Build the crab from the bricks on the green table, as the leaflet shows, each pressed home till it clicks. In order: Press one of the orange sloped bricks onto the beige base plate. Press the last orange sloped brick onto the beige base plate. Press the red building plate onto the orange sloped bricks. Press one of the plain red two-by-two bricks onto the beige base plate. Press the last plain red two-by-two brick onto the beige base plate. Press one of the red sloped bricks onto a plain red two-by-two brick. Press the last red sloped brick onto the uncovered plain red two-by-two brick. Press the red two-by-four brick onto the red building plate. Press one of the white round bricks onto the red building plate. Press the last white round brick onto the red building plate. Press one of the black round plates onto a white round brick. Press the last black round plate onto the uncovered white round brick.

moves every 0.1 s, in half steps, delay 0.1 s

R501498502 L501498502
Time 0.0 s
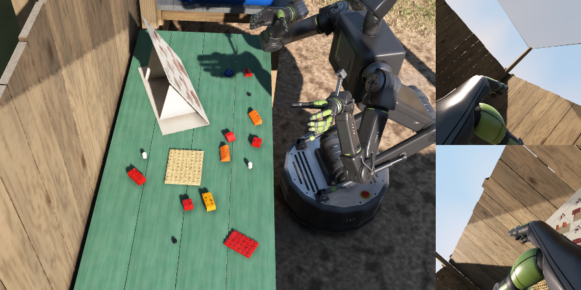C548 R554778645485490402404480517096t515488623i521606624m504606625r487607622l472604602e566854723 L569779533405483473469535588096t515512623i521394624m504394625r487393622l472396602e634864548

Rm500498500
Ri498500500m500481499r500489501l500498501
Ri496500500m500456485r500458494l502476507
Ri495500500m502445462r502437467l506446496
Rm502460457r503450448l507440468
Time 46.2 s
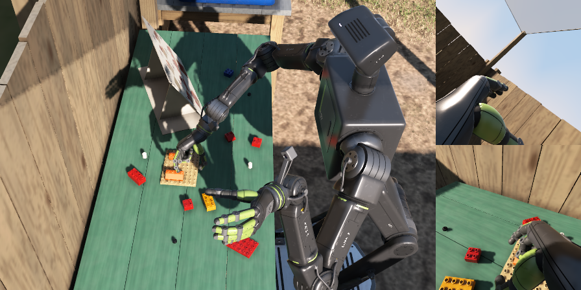C548 R486853534508587450401501486038t516511615i515583618m506544574r490540566l478539559e552798623 L502721405402484490485535592096t515512623i521394624m504394625r487393622l472396602e569806408

R558498427517470503500t500502498i500500498
R558496427518470505500t500504499i500495498m500500499r500500499l500500499
R561498428518468505500t500500499i500498495m499500500r500500501l501500500
R561500428516468506500t500502499i500498500m500500499r499500500
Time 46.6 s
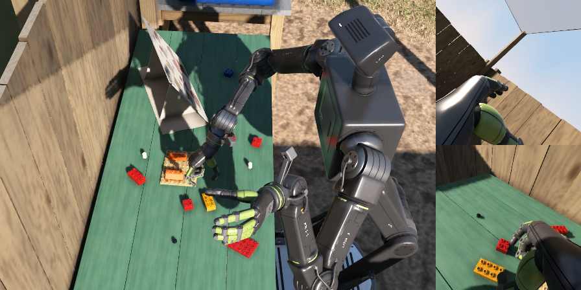C548 R499853519514593465407501464032t516515611i515580614m506544574r490540565l479539559e547801615 L503721404402484490484535592096t515512623i521394624m504394625r487393622l472396602e568806408

R559500429515470508500t500504499i501497501m500500498r500501498l500500499e467506451
R561500428515470508500t500499500i500500498m500500501r500501500l500500501
R559502429516470510500m500500501r500500501l500500501
R561504428516470510500
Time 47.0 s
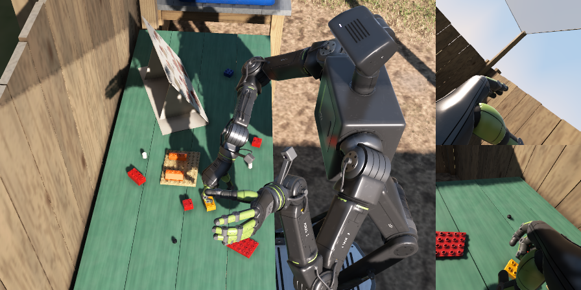C548 R511854504514597480417501444032t516514611i515580612m506544574r490541566l479539560e540803603 L503721404402484490485535592096t515512623i521394624m504394625r487393622l472396602e568806408

R562506430514470511500
R560508431512468512500i500501500
R561514433512468512500e482506426
R559518434511470513500e486506425
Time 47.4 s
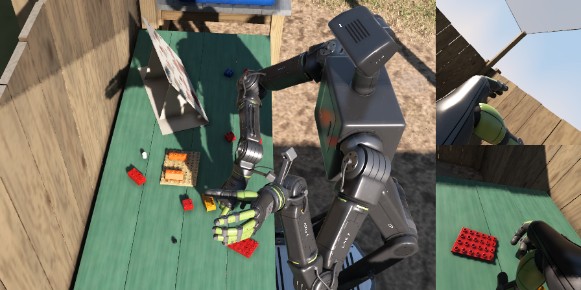C548 R524856489509599493432501426034t516513611i515581611m506544574r490540566l479539560e536805588 L503721404402484490484535592096t515512623i521394624m504394625r487393622l472396602e568806408

R551522444509474514500
R540526458507480510500
R524526477505486506500
R513524489503492505500
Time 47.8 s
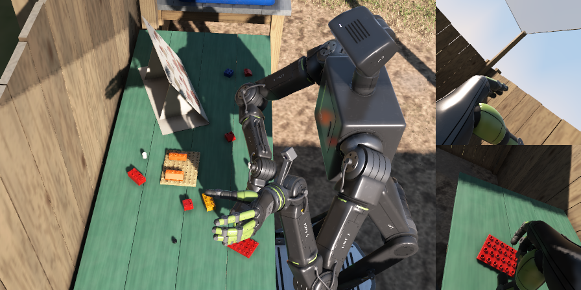C548 R532862479502600500445501417034t516513611i515581611m506544574r490540566l479539560e536807577 L503721404402484490485535592096t515512623i521394624m504394625r487393622l472396602e568806408

R507514497501496502500
hold
hold
hold
R491504500498500501500
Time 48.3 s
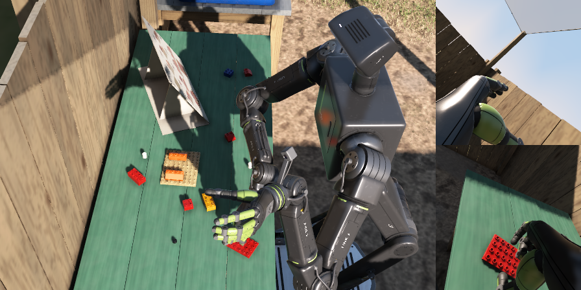C548 R533864479501600501446501416034t516513611i515581611m506544574r490540566l479539560e537808576 L503721404402484490485535592096t515512623i521394624m504394625r487393622l472396602e568806408

R481512498
R479516497498502501500
R479514494
R482518495
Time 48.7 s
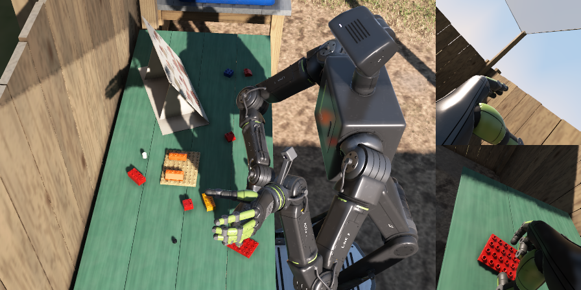C548 R529867478501600500446500416034t516513611i515581611m506544574r490540566l479539560e537809575 L502721404402484490485535592096t515512623i521394624m504394625r487393622l472396602e568806408

R483522497
R491522500
R498518501
R503516501
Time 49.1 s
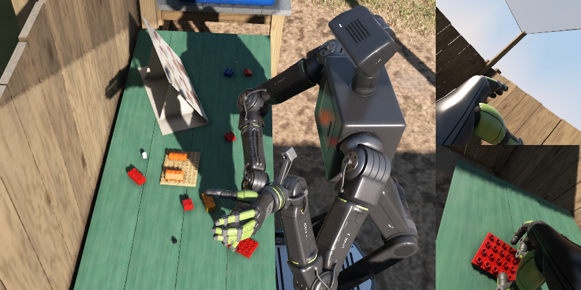C548 R526872477501600500446500416034t516513611i515581611m506544574r490540566l479539560e538810574 L503721404402484490485535592096t515512623i521394624m504394625r487393622l472396602e568806408

R502512504
R502506504
hold
Rt501505496
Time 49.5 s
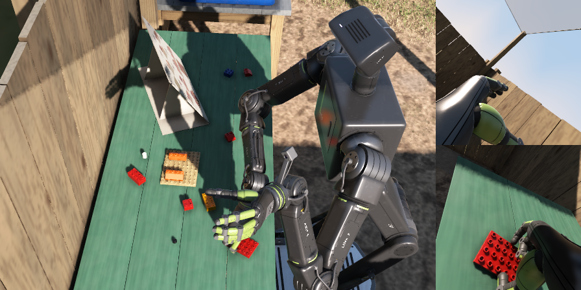C548 R526873477501600500446500416035t515513610i515581611m506544574r490540566l479539560e538810574 L503720404402484490484535592096t515512623i521394624m504394625r487393622l472396602e568806408

hold
hold
Rt499501501i501495500
Rt499504501i501491499m500500498r500500497l500500498
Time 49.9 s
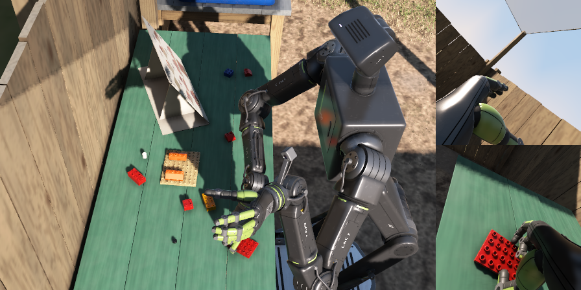C548 R526874477500600499446500416032t517516607i515583611m506544574r490540566l479539560e539811574 L503721404402484490485535592096t515512623i521394624m504394625r487393622l472396602e568806408

Rt499507500i501487498m500500497l501500497
Rt500509499m500500497r500500497
Rm500500497r500500497l501501497
Rm500500497r500500497
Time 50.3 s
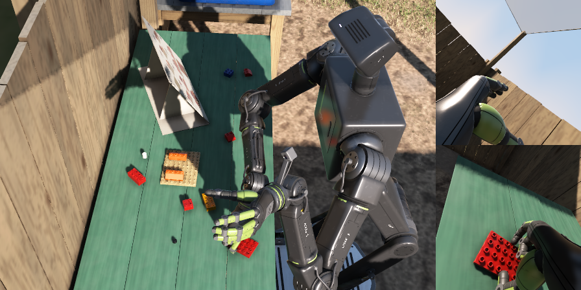C548 R526874477500600500446500416032t516515608i515581611m506544570r490540563l479539556e538811574 L503721404402484490485535592096t515512623i521394624m504394625r487393622l472396602e568806408

Ri502488497m500500497r500500497l500500498
Rm500500497r500500497l500500498
hold
R504494503m500500497r500501497l500501498
R504486503e494490501
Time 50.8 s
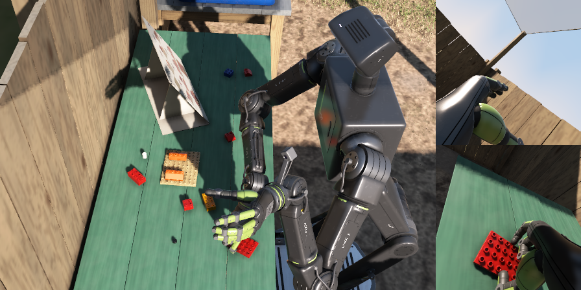C548 R526874477501600500446500416032t516515609i515581611m506544567r490540559l479540553e538811574 L503721404402484490485535592096t515512623i521394624m504394625r487393622l472396602e568806408

R501468502t500510498m500500497l500501498e487484502
R497452504498502501500e485480505
R489442519498504501500m500501498r500501499l500501499
R478440537500508500500
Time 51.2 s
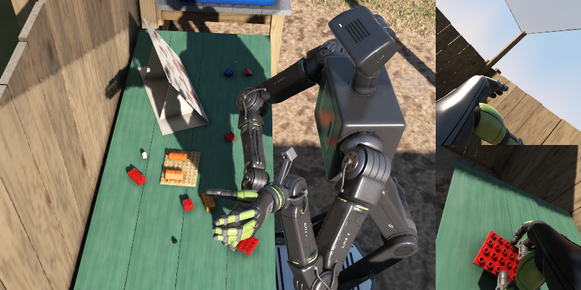C548 R526867477500600499445499417032t516515609i515581611m506544563r490541557l478541551e535807576 L502721404402484490485535592096t515512623i521394624m504394625r487393622l472396602e568806408

R464450562500518500500
R453464581502528499500r499502499
R444476590503534501500e501484566
R444482591500534500500e506484564
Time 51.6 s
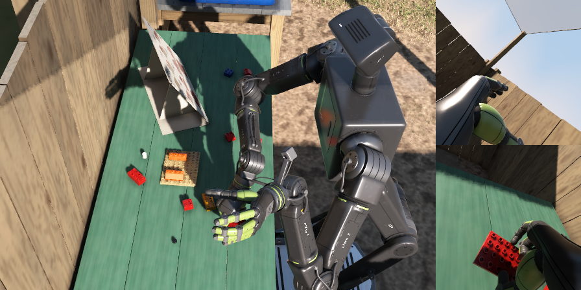C548 R517857492500600500432500426033t516515609i515581611m506545562r490543556l478542551e535803589 L503721405402484490485535592096t515512623i521394624m504394625r487393622l472396602e568806408

R444488591500534500500e513486563
R444492591502536499500e515488557
R445496593502536499500e516488552
R445498593500534500500e517488549
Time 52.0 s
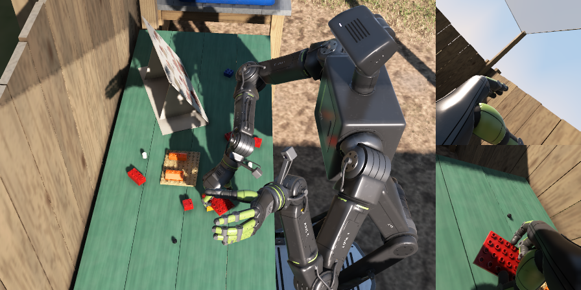C548 R504855511501600500415500447033t516515609i515581611m506545562r490543556l478542551e538800602 L503721404402484490485535592096t515512623i521394624m504394625r487393622l472396602e569806408

R444500591501534502500e517488545
R445504593503536501500e517490539
R445504593502536499500e515488535
R444506591500536500500
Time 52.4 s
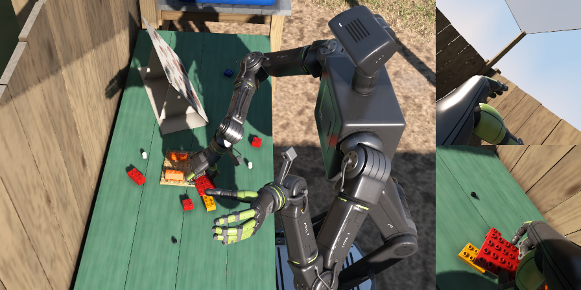C548 R491856531501600501404501471033t516515609i515581611m506545562r490543556l478542551e542797612 L503721404402484490485535592096t515512623i521394624m504394625r487393622l472396602e569806408

R444510591501534502500
R448514590501534502500
R455518577500530500500
R464520560500524500500
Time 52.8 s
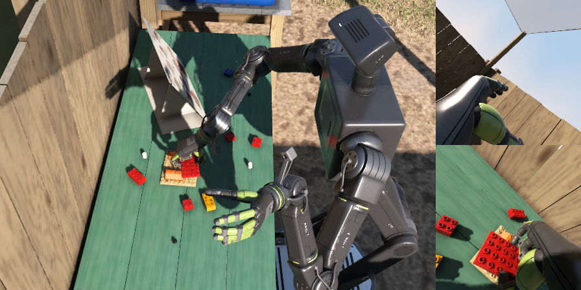C548 R479859550501600500400501496033t516515609i515581611m506545562r490543556l478542551e545797616 L502721405402484490485535592096t515512623i521394624m504394625r487393622l472396602e569806408

R477522540503516501500
R489520523501510502500e498502496
R496512511
hold
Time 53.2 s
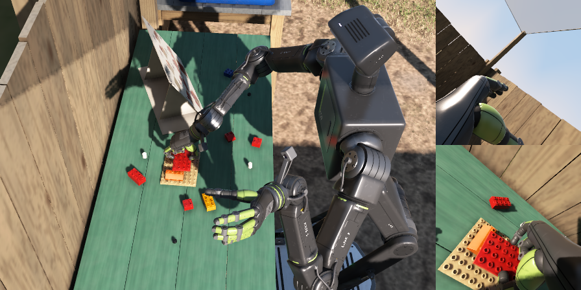C548 R475864558501600500400501507033t516515609i515581611m506545562r490543556l478542551e545797616 L502721405402484490485535592096t515512623i521394624m504394625r487393622l472396602e569806408

hold
hold
R494500496500504500500
R485502496500506500500
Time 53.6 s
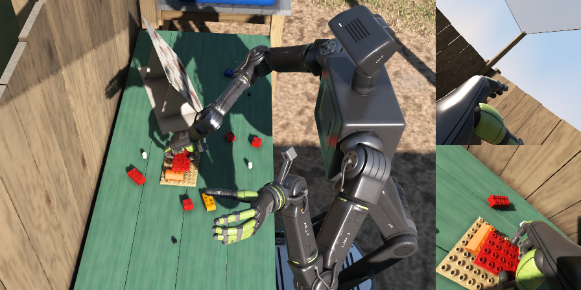C548 R474864558501600500400501508033t516515609i515581611m506545562r490543556l478542551e545797615 L503720405402484490485535592096t515512623i521394624m504394625r487393622l472396602e569806408

R479502494500506500500
R480502496500504500500
R488502499
R498502501500502500500
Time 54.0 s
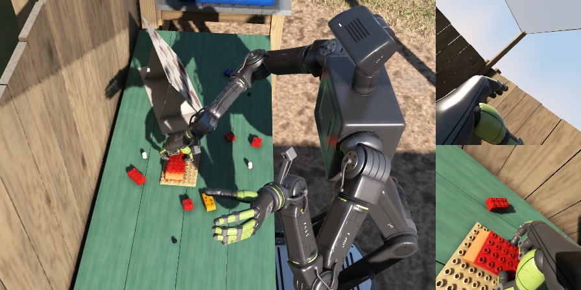C548 R470865557501600500401501511033t516515609i515581611m506545562r490543556l478542551e543798612 L502721404402484490485535592096t515512623i521394624m504394625r487393622l472396602e569806408

R502502504
R500504504
R498504505
R499504503
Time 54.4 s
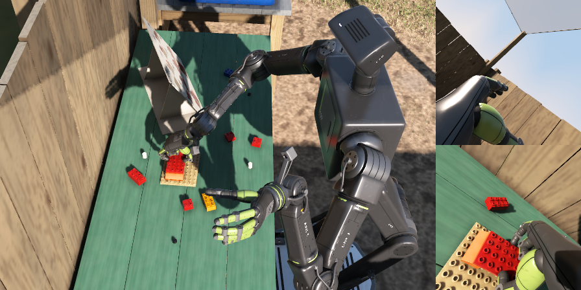C548 R469866557501600500401501512033t516515609i515581611m506545562r490543556l478542551e543799612 L503721405402484490485535592096t515512623i521394624m504394625r487393622l472396602e569806408

R501506502
R503510501
R505516502
R505524502500500496500
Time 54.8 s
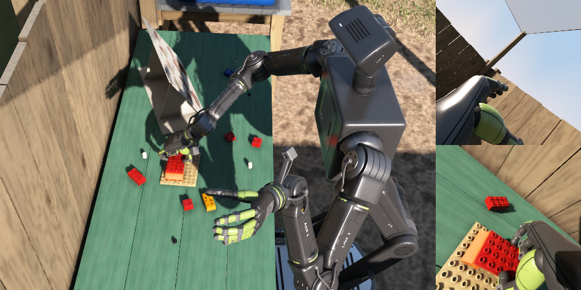C548 R469867557500600500401500512033t516515608i515581611m506545562r490543556l478542551e543799611 L503720404402483490484535592096t515512623i521394624m504394625r487393622l472396602e569806408

R505530502501500493500
R505532502501500493500
R505532502500500491500
R505534502499500489500
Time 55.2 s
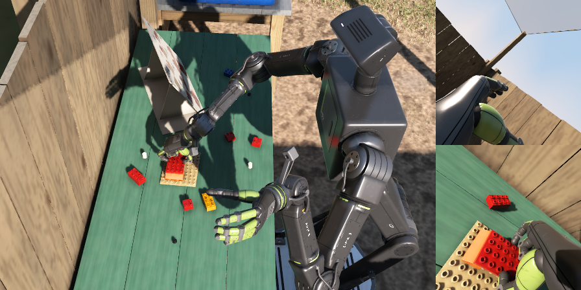C548 R469868557504600500401504512034t515514607i515581610m506545562r490543556l478542551e542799610 L503720404402483490484535592096t515512623i521394624m504394625r487393622l472396602e569806408

hold
R506530504
hold
hold
R506520504501500502500
